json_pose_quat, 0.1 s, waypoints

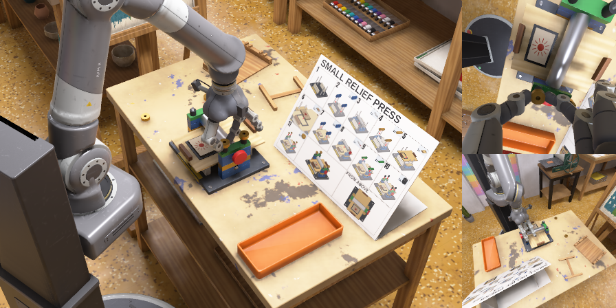R 438 -119 147, 0 0 -100, 99 -12 0, 20, tips 0 -24 175, 30 106 171, 0 19 177, -30 101 174. Base. Camera -530 -834 1305, 57 41 -71, 58 -81 0
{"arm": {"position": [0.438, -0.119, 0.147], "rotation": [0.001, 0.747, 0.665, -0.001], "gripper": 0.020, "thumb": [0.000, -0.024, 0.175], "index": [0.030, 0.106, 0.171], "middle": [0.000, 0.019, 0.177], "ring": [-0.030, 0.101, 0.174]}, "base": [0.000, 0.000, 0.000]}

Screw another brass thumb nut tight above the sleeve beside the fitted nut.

{"arm": {"position": [0.438, -0.119, 0.148], "rotation": [0.000, 0.871, 0.491, -0.001], "gripper": 0.005, "thumb": [0.000, -0.004, 0.167], "index": [0.030, 0.108, 0.170], "middle": [0.000, -0.011, 0.162]}}
